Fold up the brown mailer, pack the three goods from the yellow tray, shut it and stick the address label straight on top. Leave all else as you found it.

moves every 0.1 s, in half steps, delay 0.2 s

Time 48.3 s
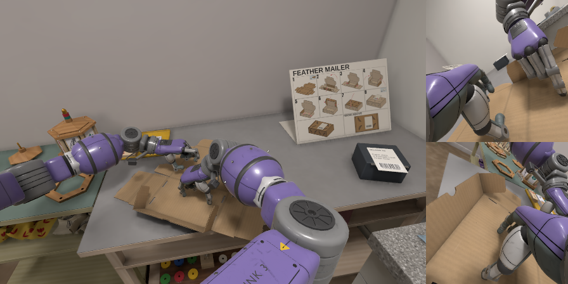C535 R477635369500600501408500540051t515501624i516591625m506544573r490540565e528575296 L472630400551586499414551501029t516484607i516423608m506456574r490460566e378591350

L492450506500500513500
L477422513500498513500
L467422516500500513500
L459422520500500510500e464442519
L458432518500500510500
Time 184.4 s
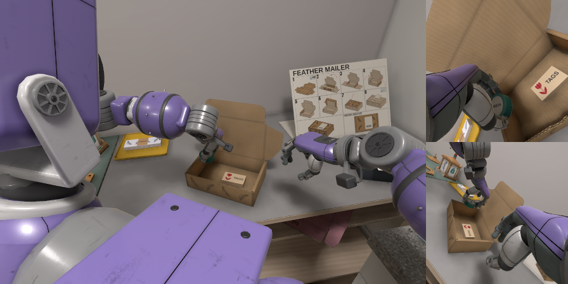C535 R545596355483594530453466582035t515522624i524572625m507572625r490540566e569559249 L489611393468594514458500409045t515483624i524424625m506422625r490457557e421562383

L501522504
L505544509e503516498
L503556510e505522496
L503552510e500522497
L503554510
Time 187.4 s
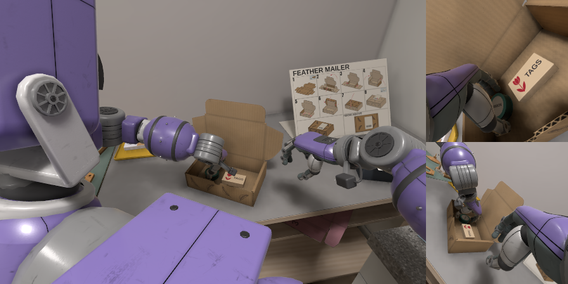C535 R545596355483594530453466582035t515522624i524572625m507572625r490540566e569559249 L491632396469594515458500409063t515492624i524414626m506414625r490460566e422572381

L494426487
L493430488
L494456492
hold
hold
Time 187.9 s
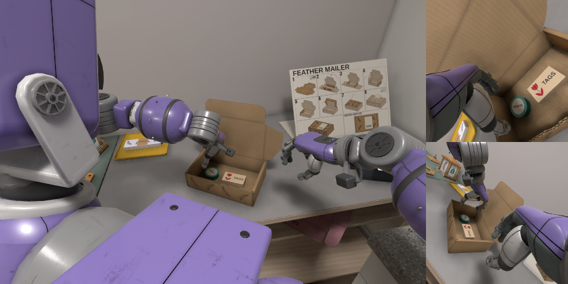C535 R545596355483594530453466582035t515522624i524572625m507572625r490540566e569559249 L490613393469594515458500409063t515492624i524414626m506414625r490460566e421563383

hold
L462496513499492496500t500504500i500496500m500496500e458492508
L419492527498486491500e415492512
L393488537498482488500e389494509
L395490535497482490500e386498502
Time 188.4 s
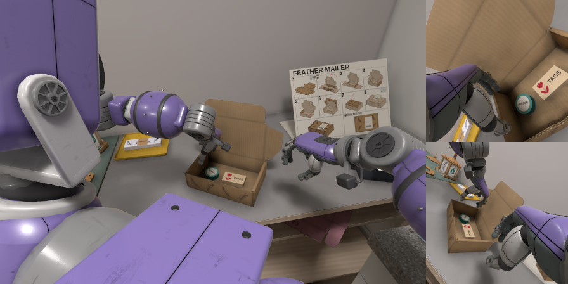C535 R545596355483594530453466582035t515522624i524572625m507572625r490540566e569559249 L485611394470595513461501408067t515494624i524412626m506412625r490460566e418561384

L401490533497484490500e391500492
L399490537498482491500e391496485
L403490545500482490500e396492478
L408494555498482488500
L419496565497484490500
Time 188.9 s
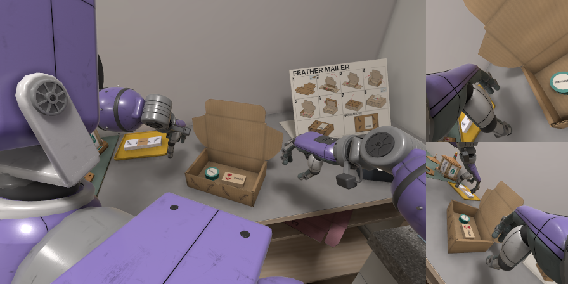C535 R545596355483594530453466582035t515522624i524572625m507572625r490540566e569559249 L458608403478597508476502403070t515496624i524411626m506410625r490460566e389560383

L423496577497482490500
L429498577498484491500
L428498580500484490500e456494477
L430496579500484490500e463494479
L428496583498482488500e471496483
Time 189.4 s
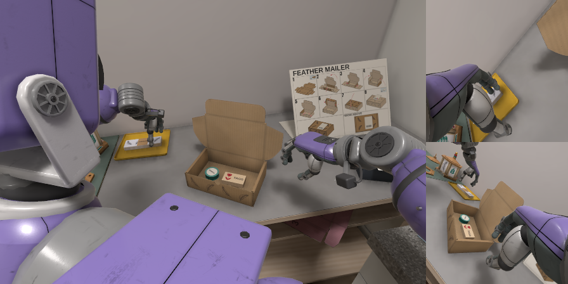C535 R545596355483594530453466582035t515522624i524572625m507572625r490540566e569559249 L438607421487599503491502400070t515496624i524411626m506410625r490460566e369560376

L430498579498484488500e480496488
L430500579500484490500
L430508579500484490500
L438524570500484490500
L458556549
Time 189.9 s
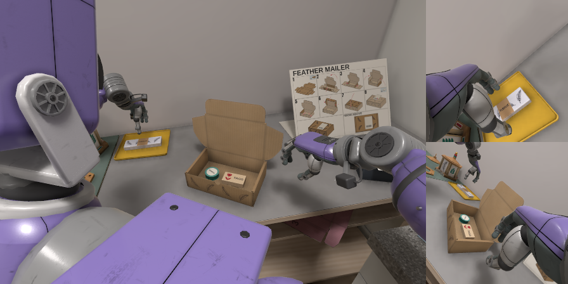C535 R545596355483594530453466582035t515522624i524572625m507572625r490540566e569559249 L420607442496600500506500400070t515496624i524411626m506410625r490460566e362559371

L482580522502496499500
L497564505
L500526500
hold
hold
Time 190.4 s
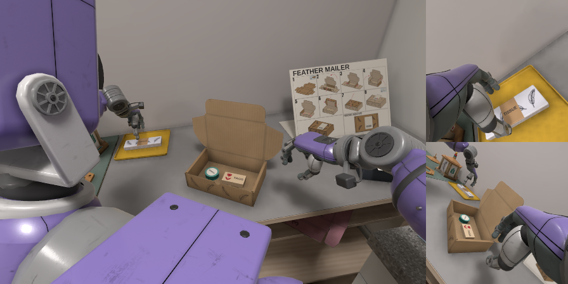C535 R545596355483594530453466582035t515522624i524572625m507572625r490540566e569559249 L412620450500600500512500401070t515496624i524411626m506410625r490460566e362564371

L500524500500498500500
L501548502e508510504
L501562502e512516506
L501558502e511518504
L500546500e507514502
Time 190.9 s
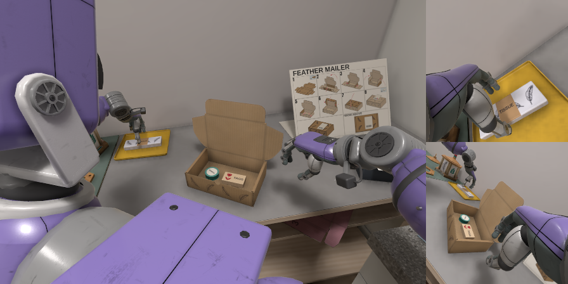C535 R545596355483594530453466582035t515522624i524572625m507572625r490540566e569559249 L412626450500600500513500401070t515496624i524411626m506410625r490460566e363565372

L502528499
L500510500
hold
hold
hold
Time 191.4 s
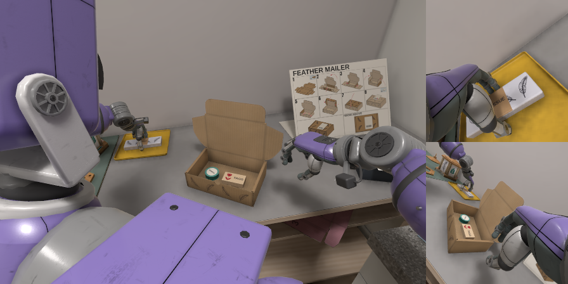C535 R545596355483594530453466582035t515522624i524572625m507572625r490540566e569559249 L412634450500600500513500401070t515496624i524411626m506410625r490460566e365568372

Lt500495500i500504500m500505500
hold
Lt500495500i500504500m500505500
Lt500496500i500505500m500504500
Lt500496500i500502500m500502500
Lt500499500i500501500m500502500
Lt500498500i500501500m500502500
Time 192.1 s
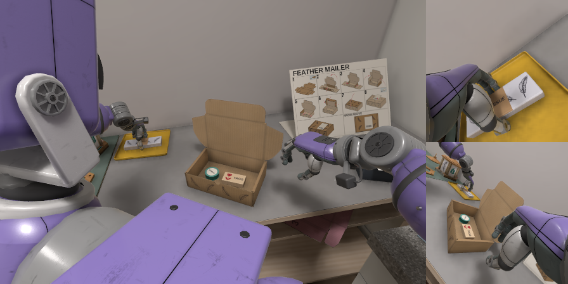C535 R545596355483594530453466582035t515522624i524572625m507572625r490540566e569559249 L412634450500600500513500401059t515490624i524416626m506416625r490460566e365568372

Lt500494500i499504500m500504500r500500498
Lt500499500i500501500m500501500r500500501
Lt500501500m500499500r500500501
Lt500503500r500500501
hold
Lt500501500
hold
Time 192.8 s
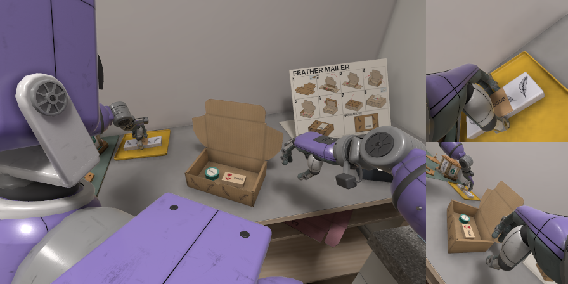C535 R545596355483594530453466582035t515522624i524572625m507572625r490540566e569559249 L412634450500600500513500401055t515488624i524418626m506418625r490460566e365568372

hold
Lt500495500i500505500m500505500
hold
Lt500495500i500505500m500505500
Lt500496500i500504500m500504500
Li500502500m500502500r500500499
Lt500494499i499503499m500503499r500500497
hold
Li500503499m500503499r500500497
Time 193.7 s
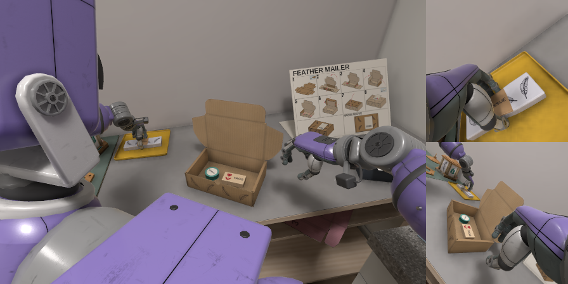C535 R545596355483594530453466582035t515522624i524572625m507572625r490540566e569559249 L412634450500600500513500401047t515485625i524423626m506423626r490460566e365568372

L500492500i500503500r500500497
L500478500
L501458502r500499498
L501440502t501495500
L500432500
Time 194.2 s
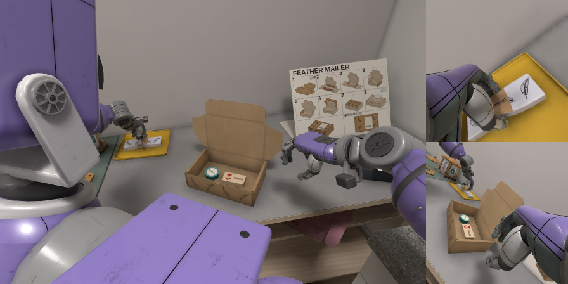C535 R545596355483594530453466582035t515522624i524572625m507572625r490540566e569559249 L412633450500600500513500401044t515483624i524424625m506424625r490460561e364567372

L499426498i500503500m500503500
L500442500
L500470500t500496500
hold
Lt500497500r500500501
